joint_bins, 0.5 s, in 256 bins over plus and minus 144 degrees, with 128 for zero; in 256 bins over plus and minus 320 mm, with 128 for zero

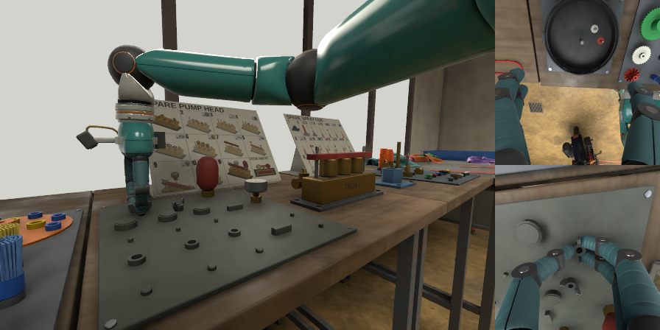R joints 111 50 -67 86 85 -93 63, 586 -105 18, 4 0 -100, 100 -5 4, 8, tips 0 -13 145, 12 12 147, -12 12 147. L joints 64 130 -29 101 -56 90 -81, 400 484 192, 0 0 -100, 0 -100 0, 126, tips 0 75 145, 12 -74 147, -12 -74 147. Torso joints 310. Base. Head -34 6. Camera 163 -52 129, 82 -56 -10, -57 -82 0

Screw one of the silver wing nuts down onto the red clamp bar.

132 132 132 130 132 122 127 0 128 128 128 128 128 128 128 128 128 128 128 128 128 128 128 128 255 128 128 128 128 128 128 128 128 128 128 128 128 128 128 128
